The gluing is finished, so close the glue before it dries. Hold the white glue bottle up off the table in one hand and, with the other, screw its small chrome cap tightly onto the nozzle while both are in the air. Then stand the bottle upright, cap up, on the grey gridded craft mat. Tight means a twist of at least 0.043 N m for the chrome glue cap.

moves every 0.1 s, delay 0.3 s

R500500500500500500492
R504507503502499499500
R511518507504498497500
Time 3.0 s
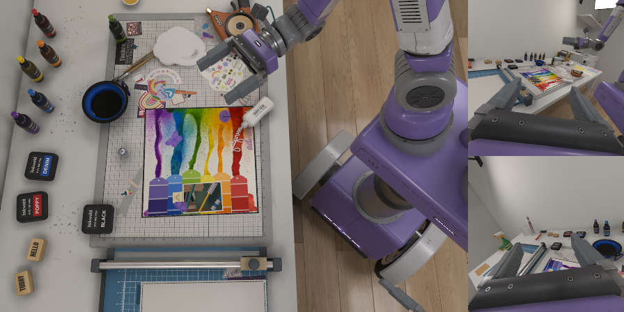C573 R485691348419508442444517581094e557616374 L561714243427507568569500573094e640646219

R518529512506497496500
R524538516509496495492
R527544518510495493492
R528545519510495493492
R527544519511495493492
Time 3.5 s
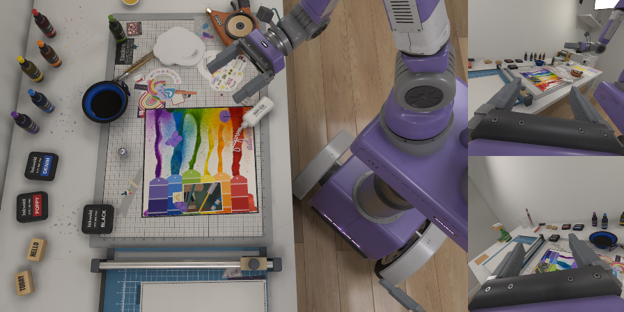C573 R493703353422518440441513580083e552620376 L561714243427507568569500573094e640646219

R527544518511495493492
R528545518510495493494
R528545519510495493500
R527544520511495493500
R527542519510495493500
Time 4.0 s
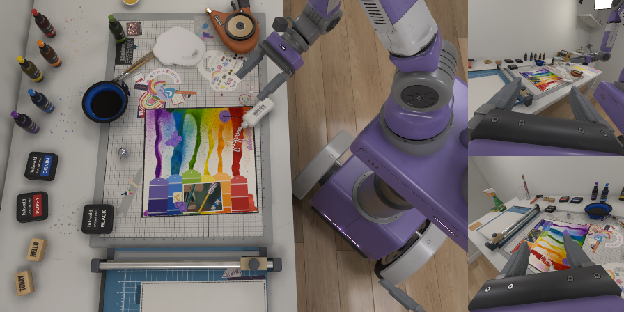C573 R508728363432539439435506576064e541632384 L561714243427507568569500573094e640646219

R523535515508496495500
R516525511506497496500
R509514507504498497500
R503505502
R500501500
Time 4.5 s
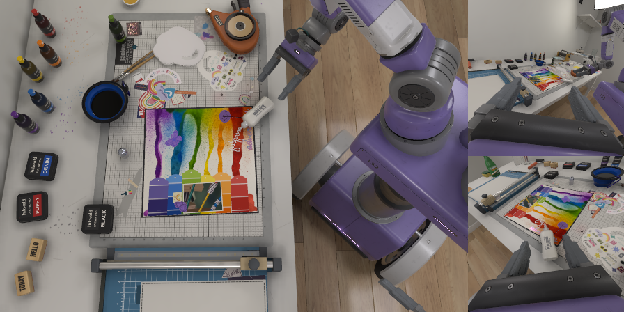C573 R521747372441555441430501571064e534644390 L561714243427507568569500573094e640646219

hold
hold
R498505497
R494513494
R492519491
R491522490
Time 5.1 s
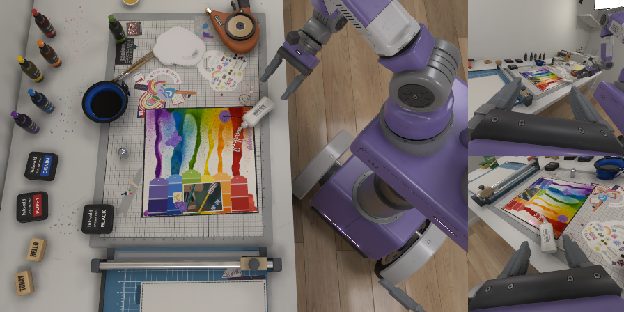C573 R522750372443557441429500570064e533647391 L561714243427507568569500573094e640646219

R492521491
R493518493500500500492
R494515494
R495513495
R497508497
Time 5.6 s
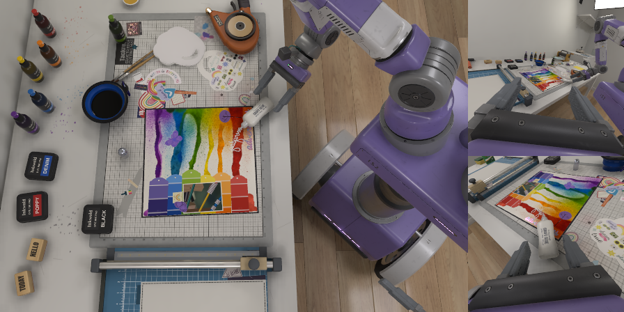C573 R517761368443557441429501570064e527658390 L561714243427507568569500573094e640646219

R499503498501500500492
hold
R500500500500500500492
hold
R500500501500501500492
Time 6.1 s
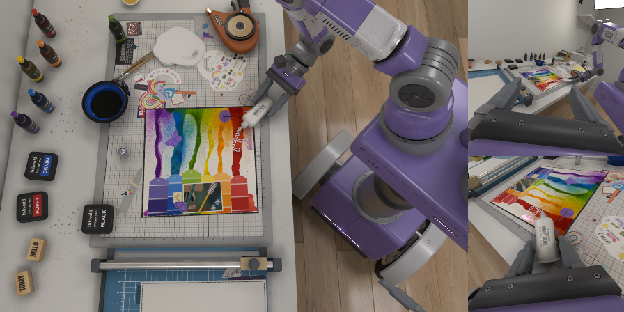C573 R516765366443558442429500570049e525661390 L561714243427507568569500573094e640646219

hold
R500500500500500500500
hold
L500500500500500500462
R499496499500499500500 L497501505502499499500
R499489497499497500500 L491502512506498496500
R498484496499495501500 L485503520510497494500
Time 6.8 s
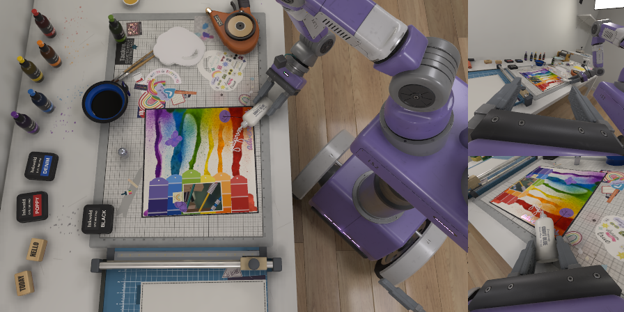C573 R516765366442557442429500570041e525661390 L561714243427507568569500573094e640646219

R498483496499495501500 L481505526513497492500
R497482494499494501500 L478506529514496491500
R495479490499493501500 L477505530515495491500
R494477487499492500500 L478505530515495491500
R493477486498492500500 L478506530515495491500
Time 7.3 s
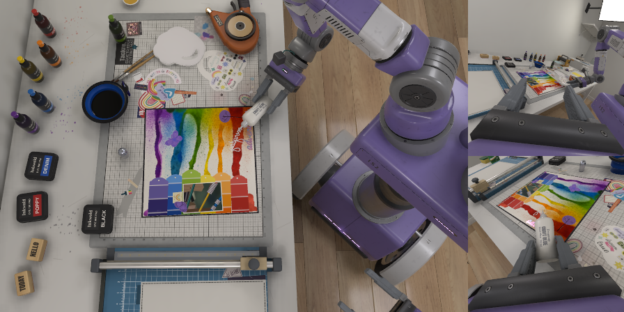C573 R515759365446557438425500566041e527655388 L555715251425504566565484574066e636648219

R493480484498492501500 L478506530515496491500
R492483481499492501500 L478505530515496491500
R491485479499492501500 L477505530514495491500
R490485478498492501500 L478506529514495491500
R490486478498492501500 L478506529515495491500
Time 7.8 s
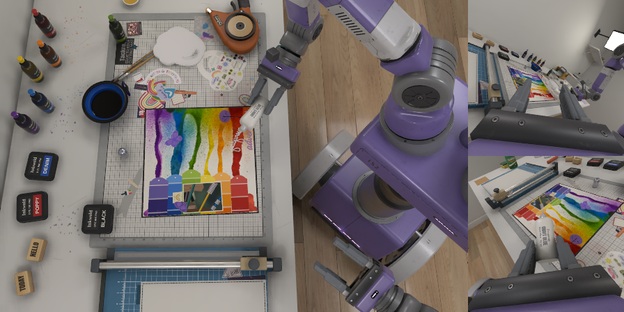C573 R511746357456554429415501553041e531641381 L541718269420498559552449569056e624657219

R490487478499493501500 L478506530515495491500
R491488477499493501500 L478506530515496491500
R491488477499493500500 L478506529515496491500
R490488478498493500500 L478506529514495491500
R490488478498492501500 L478506529514495491500
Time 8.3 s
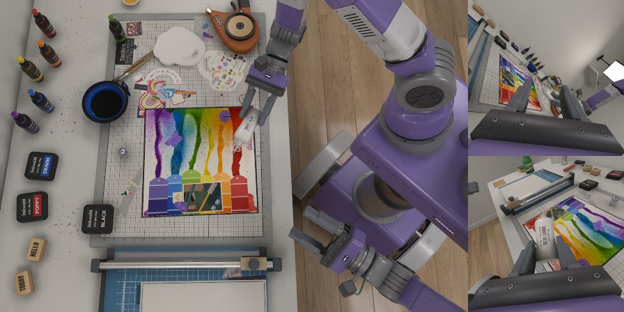C573 R506739345466552422408500540041e533635375 L528721286414497551535424554056e611667222

R491489479499492501500 L478506530515496491500
R491489479499493501500 L478506530515496491500
R493490482499495501500 L478506529514495491500
R495493487499496501500 L479506528514495491500
R496495491499497500500 L483505524512496493500
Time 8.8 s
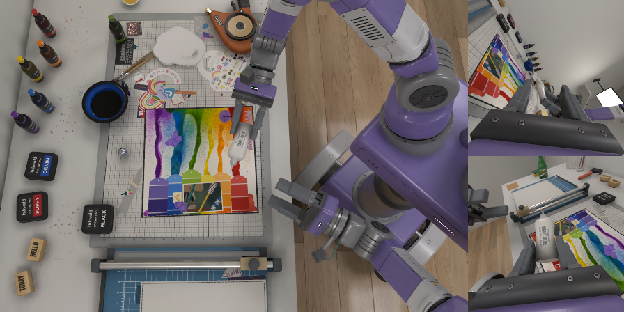C573 R501732332477550417404500527041e534631369 L516725302410498544517407532056e598677231

R496495491499497500500 L488504516508498495500
R497496493 L493502508505499497500
R499498497500499500500
L500500501
hold
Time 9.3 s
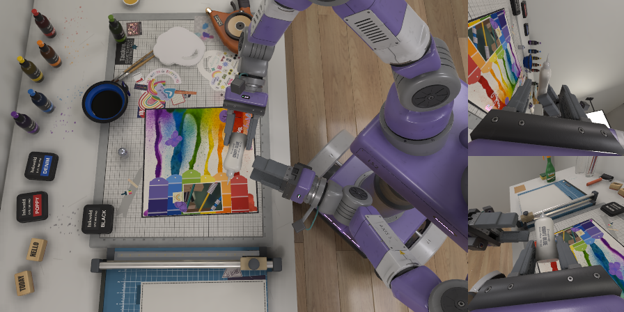C573 R498729326483549414402500520041e534631367 L507728315407502538503401512056e590684239

hold
L494500503
L484500507499500500492
L475500510
L471500511500500500460
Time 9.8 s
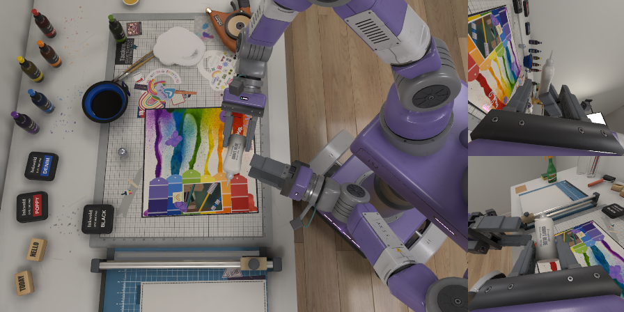C573 R498729325483549414402500519041e534631367 L506728315407502537502401511056e590684239

L474501510500500500460
L479500508499500500460
L487500506499500500471
hold
hold
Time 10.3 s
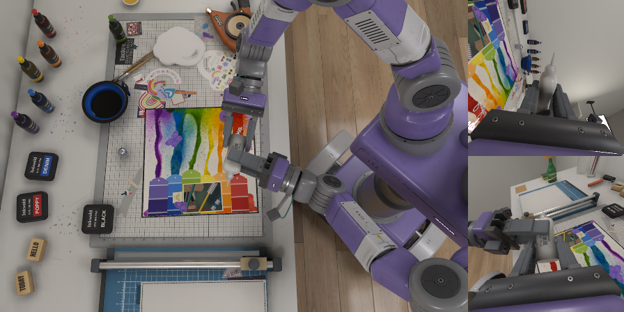C573 R497729326482549415402500521042e534630367 L492728321407502537502401512027e583686248

hold
R505500496499497500517
hold
L498499502500501499500
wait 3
R500499501
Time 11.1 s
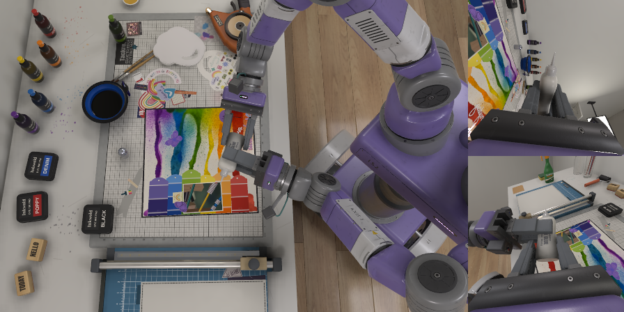C573 R497729326481549415402500521045e535630368 L491728321407503538502401512026e583686249

R501496507
R501493514
R499493516
R495494516501502499500 L500500499499500501500
R487498514501504499500 L499501495496501503500
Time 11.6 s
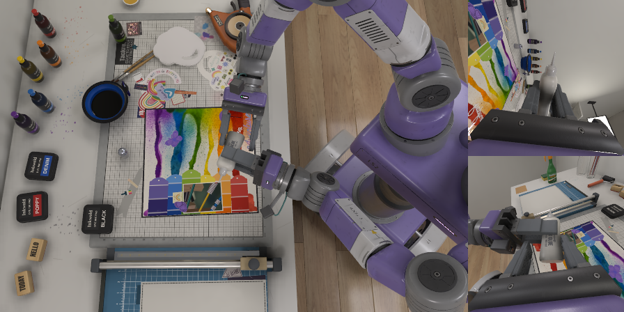C573 R498728327483549414402500519058e535630368 L490728322408503538502401512026e583685249

R481501512500506500500 L498501491492502504500
R476505510501507500500 L496501487488504505500
R474507507501508499500 L496500486486505507500
R472510503501508499500 L497501485485505508500
R470512501501509500492 L496501484484505508500
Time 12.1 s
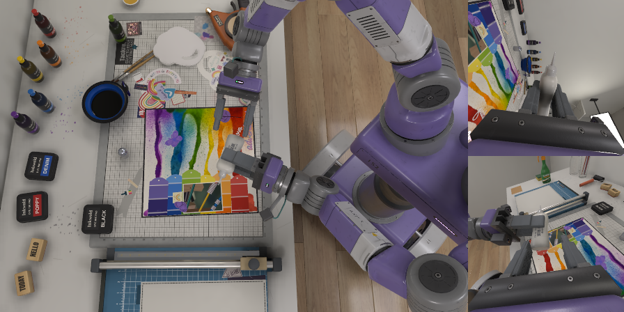C573 R492726335478550416403500526058e535631370 L490728319408502540507402521026e584684248

R470513501501509500500 L496501484484505508500
R470512501501509499500 L496501484485505508500
R470512500501509499492 L496501484485505507500
R470512500502510500500 L496502484484505507500
R470512501502509500500 L496501485484505508500
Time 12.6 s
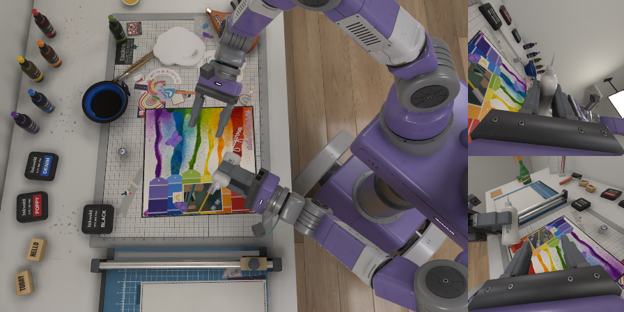C573 R476732337466552422409501541050e529637368 L488729310412502548524415547026e585681245

R470512501501509499500 L497501484485505508500
R470513501501509499500 L496501484485505508500
R470513500501509500500 L496502484485505508500
R470512500501509500500 L496502485485505508500
R470512501501509500500 L496501485484505508500
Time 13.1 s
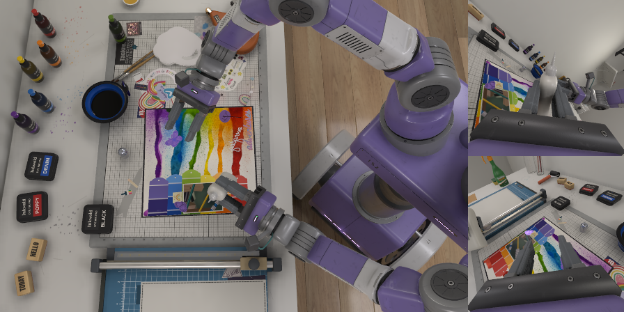C573 R459739337454554430417502556048e523645365 L486730302417505556540437566026e586678244

R471512502502509500500 L496501484484505507500
R472512502502509499500 L496501484485505507500
R472511501501509499500 L496502484485505508500
R472511501501509500500 L496502484485505508500
R477510501501507500500 L497502484485504508500
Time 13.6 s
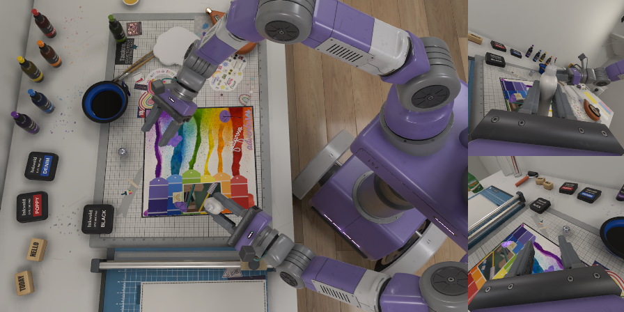C573 R444745338444555438426501568048e519652363 L484730294421510561554463576026e586676245

R483507501501505500500 L497502485486504507500
R486505501501505500500 L497501489489503505500
R489504500500504500500 L498501493493502503500
R494503500500502500500
L500500499
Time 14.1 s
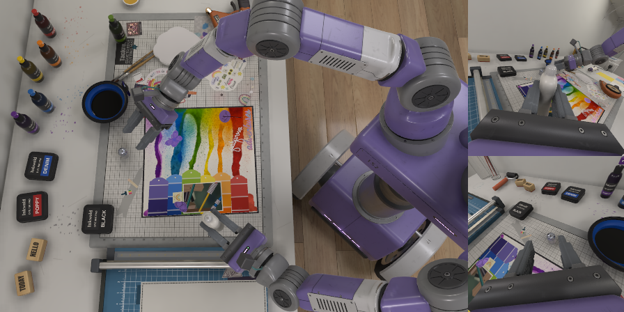C573 R431751338437557448436500577048e515660360 L482731285425517564564493577026e585676246

L500500500500500500500
hold
R499502499500500500494
R494510495
R489519491
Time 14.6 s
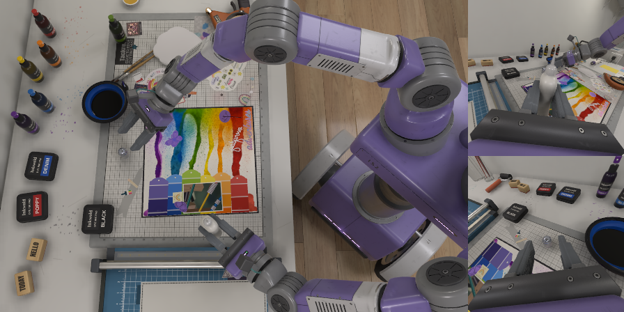C573 R428752338435557450439500579048e514662359 L481732283426519564565500576026e585676247

R487521489
R488518490
R490515491500500500494
R492512493
R495506496500500500494
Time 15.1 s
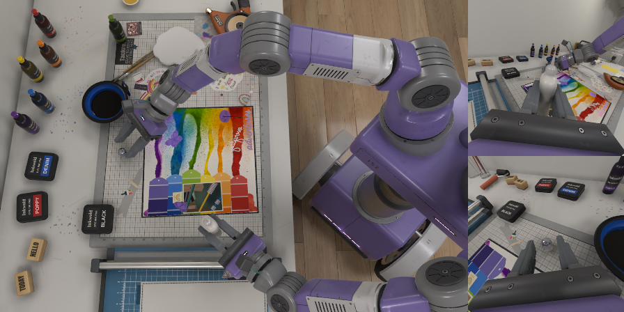C573 R422760334435557450439500579042e512672356 L481732283426519564565500576026e585676247

hold
R500500500500500500494
R500500501
R500500501500500500494
hold
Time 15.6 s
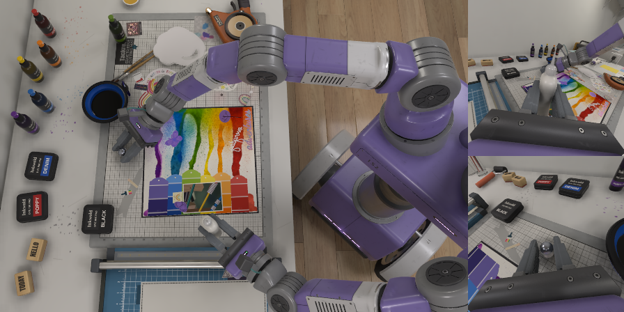C573 R420764332435557450439500579025e511677355 L481732283426519564565500576026e585676247

R500500500500500500494
R504492497500499500500
R511481492500496500500e502479496
R519469487500492500500e506466495 Le498498503
R526461483500489500500
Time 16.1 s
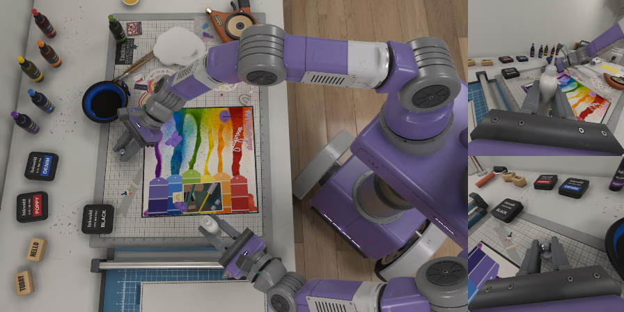C573 R420763332435557450439501579024e511677355 L481732283426519564565500576026e585676247

R530458480500488500500
R534460478500488500500
R536462476500488500500
R537464475500487499500
R538465475500487499500
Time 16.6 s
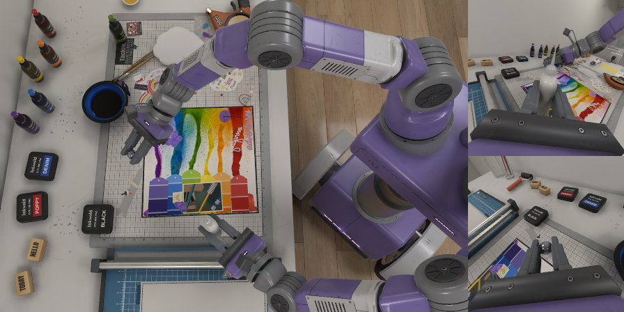C573 R435742322445557439425500566024e517653354 L481732283426519564565500576026e585675247

R539465475500488499500
R539465475500488500500
R539466475500487500500
R540467475500487499500
R541469474500487499500
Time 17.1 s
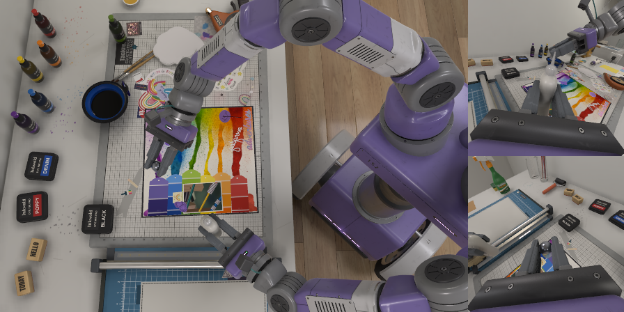C573 R456723309460557428412500548024e529634354 L481732283426519564565500576026e585675247

R543475473500487500500
R545482471500487500500
R540490474500489499500
R530497481500492499500
R518500489
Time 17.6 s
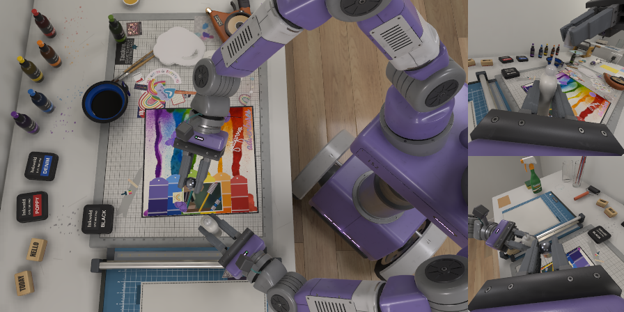C573 R476709296477558422404500529024e540623355 L481732283426519564565500576026e585675247

hold
R501500500500499500500
hold
hold
R496500495499500499500
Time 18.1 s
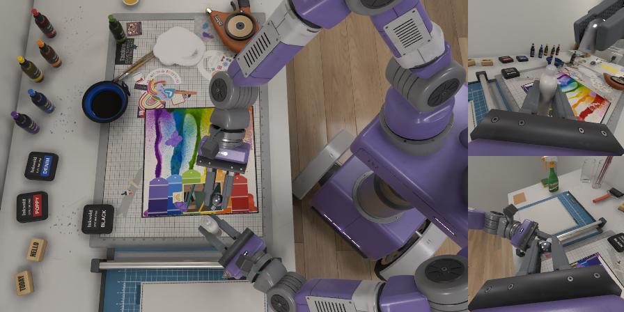C573 R487707289485558420402501519024e545620356 L481732283426519564565500576026e585675247

R491500488497500497500
R488502483496500495500
R486503482496501495500
R490508486497501496500
R496514492498500498500
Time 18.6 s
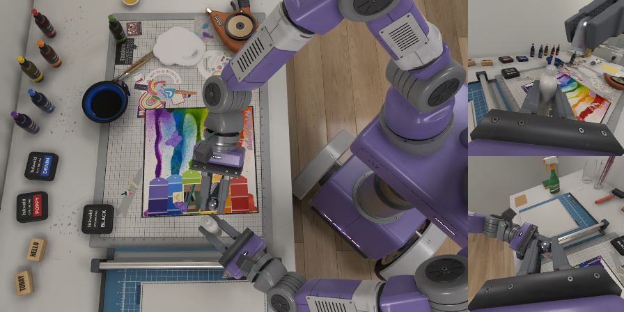C573 R485707285487556418402504518024e542621354 L481732283426519564565500576026e585675247

R500516496
R501513499
R501510500
R501508500
R501507500 L499498500500498501500
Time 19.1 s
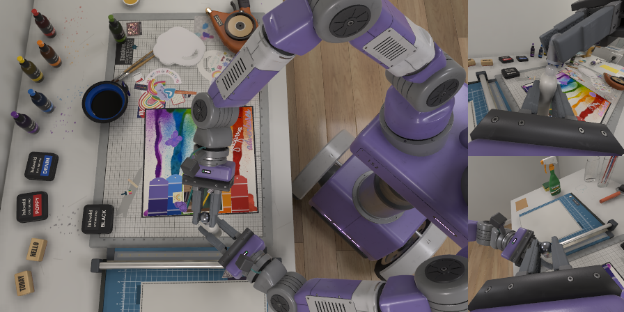C573 R482714280490553416402510518024e535627349 L481732283426519564565500576026e585675247

L499498499500494501500
L499499498500492501500
L499499499499492501500
L499500498499491500500
R500501500 L499500498500491500500
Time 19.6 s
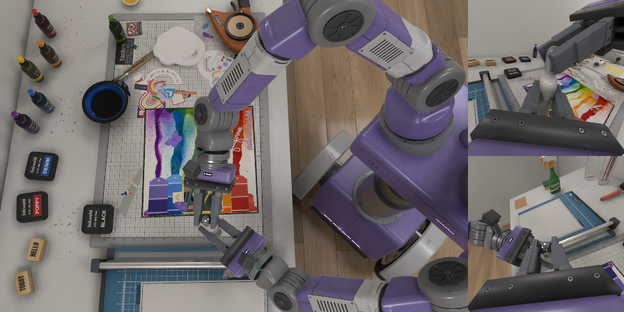C573 R482717280489553416402510518024e533629348 L481732283422518560561501579026e585675246

L500500498500492500500
L500500499499492500500
L499499500499492501500
L500499500500491501500
L500500499500490501500e498497503
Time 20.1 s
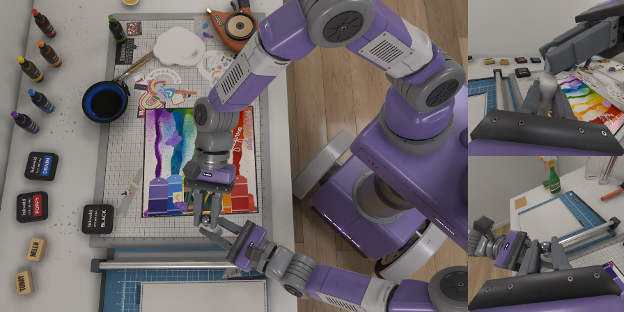C573 R482717279490553416402510518024e533629348 L481732283414518547548502588026e588673243

L499500499499489501500
L499500499499487501500
L499499498499484501500
L500500498499487500500
L500500498499494500500
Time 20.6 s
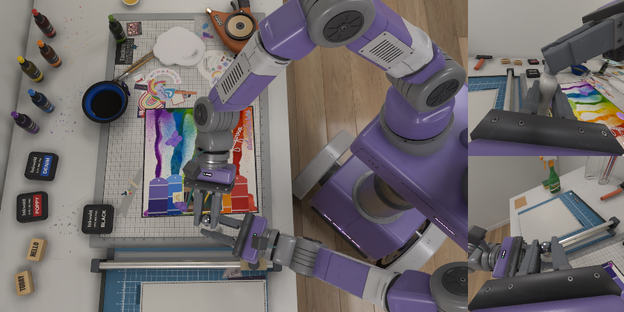C573 R482717280490554416402510518024e533629348 L481732282405517526527504596026e586670246

hold
hold
R500500501500500500516
hold
hold
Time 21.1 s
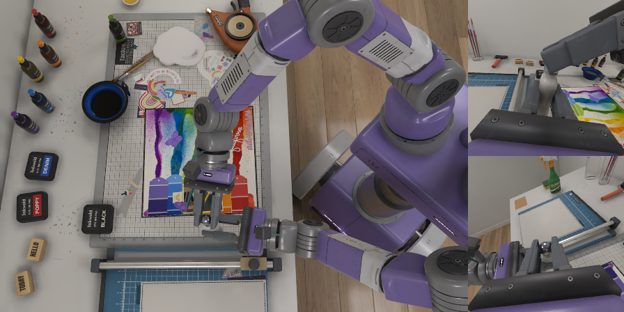C573 R482717279490553416402510518024e533629348 L481732281403517514516506599026e584667250

hold
hold
hold
hold
R501500500501493511500 L500502494497501501500
